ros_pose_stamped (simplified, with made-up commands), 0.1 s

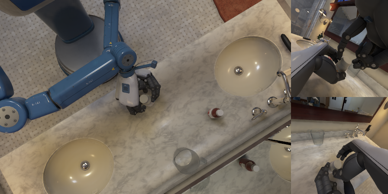R 696 141 208, 23 25 -94, 71 -71 -2, 55, tips 22 29 176, 34 105 178, 9 105 177, -14 57 92, -30 56 83. L 705 159 152, 93 -22 -28, -31 -90 -31, 43, tips 21 -33 176, 33 -96 178, 8 -98 177, -14 -60 80, -31 -59 72. Camera 780 104 1247, -8 5 -100, 52 85 0
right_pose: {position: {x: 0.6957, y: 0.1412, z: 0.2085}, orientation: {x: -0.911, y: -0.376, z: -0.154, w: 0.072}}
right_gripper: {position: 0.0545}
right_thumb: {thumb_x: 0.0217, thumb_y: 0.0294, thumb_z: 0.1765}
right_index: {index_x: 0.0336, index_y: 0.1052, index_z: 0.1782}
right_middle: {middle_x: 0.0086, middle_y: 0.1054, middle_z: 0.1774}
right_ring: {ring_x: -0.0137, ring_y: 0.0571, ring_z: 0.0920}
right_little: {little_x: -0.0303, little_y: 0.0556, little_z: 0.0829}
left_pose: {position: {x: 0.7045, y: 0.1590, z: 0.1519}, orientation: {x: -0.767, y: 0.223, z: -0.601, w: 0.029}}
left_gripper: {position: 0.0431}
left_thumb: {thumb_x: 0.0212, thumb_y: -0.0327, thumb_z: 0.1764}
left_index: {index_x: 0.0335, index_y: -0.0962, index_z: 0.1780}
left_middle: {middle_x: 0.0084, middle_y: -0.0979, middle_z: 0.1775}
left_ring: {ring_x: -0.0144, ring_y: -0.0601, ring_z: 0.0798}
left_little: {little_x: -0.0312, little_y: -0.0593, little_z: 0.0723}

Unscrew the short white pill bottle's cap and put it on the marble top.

right_pose: {position: {x: 0.6968, y: 0.1422, z: 0.2032}, orientation: {x: -0.911, y: -0.376, z: -0.154, w: 0.072}}
right_gripper: {position: 0.0502}
right_thumb: {thumb_x: 0.0217, thumb_y: 0.0364, thumb_z: 0.1755}
right_index: {index_x: 0.0336, index_y: 0.1002, index_z: 0.1772}
right_middle: {middle_x: 0.0086, middle_y: 0.1014, middle_z: 0.1764}
right_ring: {ring_x: -0.0147, ring_y: 0.0571, ring_z: 0.0920}
right_little: {little_x: -0.0293, little_y: 0.0556, little_z: 0.0830}
left_pose: {position: {x: 0.7042, y: 0.1588, z: 0.1522}, orientation: {x: -0.767, y: 0.222, z: -0.602, w: 0.030}}
left_gripper: {position: 0.0281}
left_thumb: {thumb_x: 0.0235, thumb_y: -0.0624, thumb_z: 0.1684}
left_index: {index_x: 0.0315, index_y: -0.0819, index_z: 0.1740}
left_middle: {middle_x: 0.0080, middle_y: -0.0835, middle_z: 0.1728}
left_ring: {ring_x: -0.0148, ring_y: -0.0605, ring_z: 0.0796}
left_little: {little_x: -0.0305, little_y: -0.0588, little_z: 0.0727}
